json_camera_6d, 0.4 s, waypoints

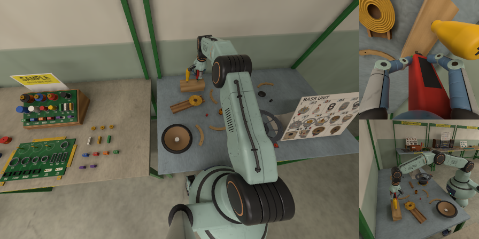R 139 -326 881, 2 33 94, -8 -94 33, 39, tips 0 -24 145, 25 13 145, -26 15 145. Base. Camera 751, 0 -48 -87
{"arm": {"position": [0.139, -0.326, 0.881], "rotation": [-0.996, 0.086, -0.010, -0.084, -0.939, 0.332], "gripper": 0.039, "thumb": [0.000, -0.024, 0.145], "index": [0.025, 0.013, 0.145], "middle": [-0.026, 0.015, 0.145]}, "base": [0.000, 0.000, 0.000]}

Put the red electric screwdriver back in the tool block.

{"arm": {"position": [0.138, -0.326, 0.881], "rotation": [-0.996, 0.086, -0.010, -0.084, -0.939, 0.332], "gripper": 0.041, "thumb": [0.000, -0.026, 0.145], "index": [0.028, 0.014, 0.145], "middle": [-0.028, 0.017, 0.146]}, "base": [0.000, 0.000, 0.000]}
